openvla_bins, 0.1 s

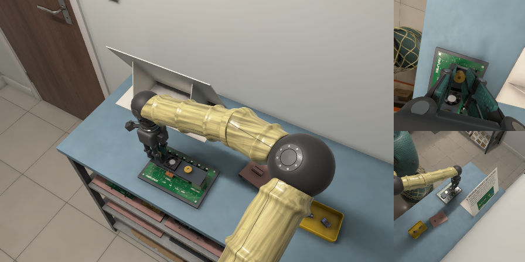R -133 71 1098, 3 61 79, 50 -69 52, 23. Base. Camera 997, -3 -61 -79

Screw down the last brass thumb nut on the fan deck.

128 128 128 129 154 161 43 128 128 128
